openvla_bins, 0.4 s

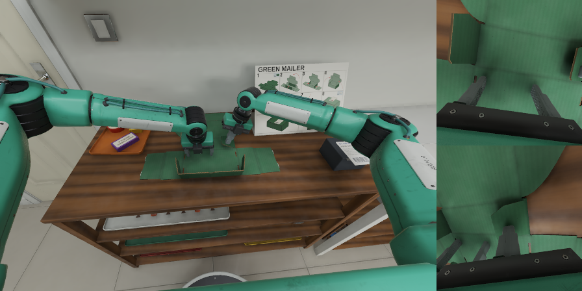R 43 -20 721, -32 68 66, 95 18 27, 0. L -76 31 690, -2 50 87, 100 -4 4, 84. Base. Head -5 45. Camera 526, 0 -71 -71

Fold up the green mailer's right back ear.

131 122 122 128 134 121 1 128 128 128 128 128 128 196 128 128 128 128 128
